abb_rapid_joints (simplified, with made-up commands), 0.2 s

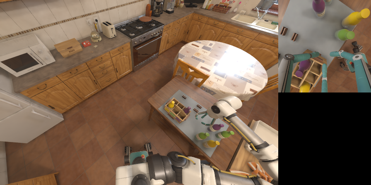R joints 49 125 -36 126 117 -85 -112, 301 -550 213, 0 1 -100, -57 82 1, 38, tips 0 -25 199, 21 12 199, -22 13 200. Torso joints 269. Base. Camera 137 -20 981, 54 -6 -84, -13 -99 -1
MoveAbsJ [49.0,124.6,-35.7,126.1,117.2,-85.4,-111.8], v10, fine, tool0;
g_MoveTo 37.6;
Set_thumb [0.0,-25.1,198.9];
Set_index [21.5,12.4,199.0];
Set_middle [-22.4,12.7,199.7];
Set_torso [269.0];
Set_base [0.0,0.0,0.0];

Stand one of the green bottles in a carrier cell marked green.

MoveAbsJ [57.5,134.5,-47.0,131.3,117.6,-82.6,-119.0], v300, fine, tool0;
g_MoveTo 37.8;
Set_thumb [0.0,-25.3,199.0];
Set_index [21.2,12.2,198.9];
Set_middle [-22.1,13.2,199.8];
Set_base [-0.1,-0.1,0.0];
